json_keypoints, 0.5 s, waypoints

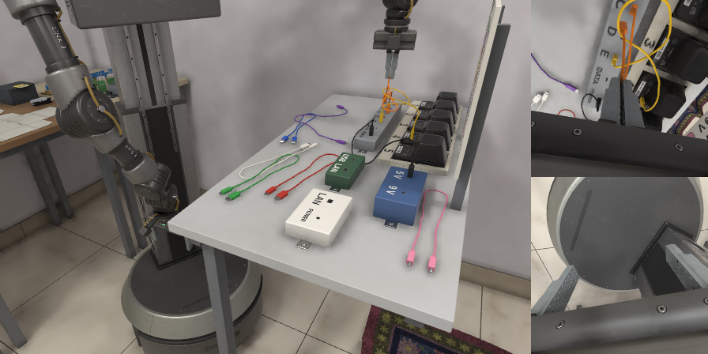R 130 -71 506, -20 6 -98, -76 -64 11, 110. L 355 601 981, 0 0 -100, 79 61 0, 2. Base. Camera 1084 -253 1239, -76 43 -48, 51 86 -4
{"right": {"points": [153.7, -78.2, 623.2, 179.5, -29.0, 498.6, 80.6, -112.2, 513.1]}, "left": {"points": [354.8, 601.7, 1101.0, 363.5, 607.9, 980.9, 346.0, 594.3, 981.0]}, "base": [0.0, 0.0, 0.000]}

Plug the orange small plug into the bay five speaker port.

{"right": {"points": [153.8, -78.3, 623.2, 179.5, -29.1, 498.6, 80.7, -112.3, 513.1]}, "left": {"points": [358.7, 617.5, 1124.7, 366.9, 622.9, 1004.7, 350.1, 611.9, 1004.8]}}
